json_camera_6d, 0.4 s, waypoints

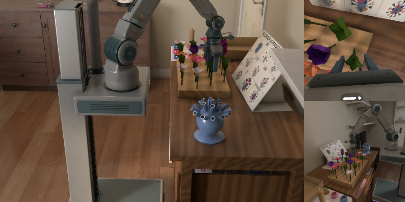R 295 -169 1980, 0 89 46, 29 43 -85, 61. Base. Camera 889, 0 -89 -45
{"arm": {"position": [0.295, -0.169, 1.980], "rotation": [0.957, -0.137, 0.257, 0.291, 0.435, -0.852], "gripper": 0.061}, "base": [0.000, 0.000, 0.000]}

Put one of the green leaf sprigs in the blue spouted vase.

{"arm": {"position": [0.295, -0.169, 1.981], "rotation": [0.957, -0.137, 0.257, 0.291, 0.435, -0.852], "gripper": 0.013}, "base": [0.000, 0.000, 0.000]}
